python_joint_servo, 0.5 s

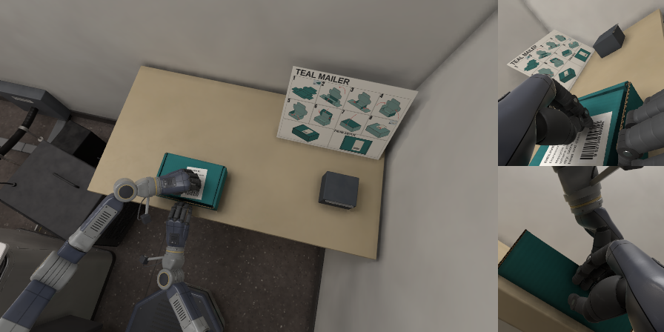R joints 25 25 -83 73 92 45 -65, 597 8 895, 86 14 -50, 49 8 87, 13, tips 15 33 124, 21 61 125, 4 61 126, -13 61 121, -27 64 109. L joints 8 54 -39 47 83 -47 -60, 676 -37 935, 25 -41 -88, -44 76 -48, 0, tips 15 -58 117, 22 -45 123, 5 -48 123, -13 -51 122, -27 -52 110. Torso joints 600. Base. Camera 502 -275 1883, 31 8 -95, 27 -96 0
right.servo_j([0.444, 0.435, -1.442, 1.273, 1.601, 0.794, -1.127])
right.gripper.move(0.013)
right.move_thumb(0.015, 0.033, 0.124)
right.move_index(0.021, 0.061, 0.125)
right.move_middle(0.004, 0.061, 0.126)
right.move_ring(-0.013, 0.061, 0.121)
right.move_little(-0.027, 0.064, 0.109)
left.servo_j([0.135, 0.938, -0.686, 0.825, 1.445, -0.826, -1.054])
left.gripper.move(0.000)
left.move_thumb(0.015, -0.058, 0.117)
left.move_index(0.022, -0.045, 0.123)
left.move_middle(0.005, -0.048, 0.123)
left.move_ring(-0.013, -0.051, 0.122)
left.move_little(-0.027, -0.052, 0.110)
torso.move(0.600)
base.move(0.000, 0.000, 0.000)

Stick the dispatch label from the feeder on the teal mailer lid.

right.servo_j([0.444, 0.434, -1.442, 1.274, 1.602, 0.794, -1.129])
right.move_little(-0.027, 0.063, 0.109)
left.servo_j([0.203, 0.890, -0.725, 1.020, 1.342, -0.868, -0.885])
left.move_thumb(0.020, -0.078, 0.104)
left.move_index(0.019, -0.029, 0.114)
left.move_middle(0.005, -0.039, 0.119)
